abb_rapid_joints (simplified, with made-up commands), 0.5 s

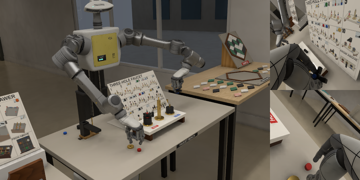R joints 77 55 -120 79 41 -6 70, 750 -310 51, 0 0 -100, 91 41 0, 19, tips 14 26 134, 16 76 135, 7 46 80, -11 43 71. L joints 55 56 -59 78 -66 71 102, 601 204 166, 0 0 -100, 17 99 0, 6, tips 16 -35 134, 17 -66 136, 7 -48 68, -11 -46 60. Torso joints 807. Base. Camera 1692 -1122 717, -72 63 -30, 67 74 -6
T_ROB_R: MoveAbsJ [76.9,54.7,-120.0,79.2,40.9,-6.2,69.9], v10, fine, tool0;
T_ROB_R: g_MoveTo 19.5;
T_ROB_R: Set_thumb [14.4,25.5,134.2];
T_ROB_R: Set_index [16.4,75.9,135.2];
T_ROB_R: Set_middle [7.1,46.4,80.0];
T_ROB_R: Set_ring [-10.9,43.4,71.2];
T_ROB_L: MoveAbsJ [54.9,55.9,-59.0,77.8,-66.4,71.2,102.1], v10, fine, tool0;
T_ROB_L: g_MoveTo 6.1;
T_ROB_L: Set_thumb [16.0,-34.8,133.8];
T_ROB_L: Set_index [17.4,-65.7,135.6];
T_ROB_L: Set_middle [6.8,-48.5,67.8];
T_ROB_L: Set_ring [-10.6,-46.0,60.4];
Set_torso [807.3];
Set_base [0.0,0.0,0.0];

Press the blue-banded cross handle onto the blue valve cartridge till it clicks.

T_ROB_R: MoveAbsJ [76.8,54.8,-119.9,79.4,40.8,-6.3,70.0], v10, fine, tool0;
T_ROB_R: g_MoveTo 19.8;
T_ROB_R: Set_thumb [14.5,25.6,134.2];
T_ROB_R: Set_index [16.3,76.4,135.0];
T_ROB_R: Set_middle [7.1,46.6,80.3];
T_ROB_R: Set_ring [-10.9,43.4,71.3];
T_ROB_L: MoveAbsJ [65.1,38.9,-63.7,59.7,-66.2,83.5,85.7], v200, fine, tool0;
T_ROB_L: g_MoveTo 0.0;
T_ROB_L: Set_thumb [21.0,-72.8,115.8];
T_ROB_L: Set_index [25.6,-25.7,113.0];
T_ROB_L: Set_middle [6.8,-48.3,67.5];
T_ROB_L: Set_ring [-10.6,-46.1,60.3];
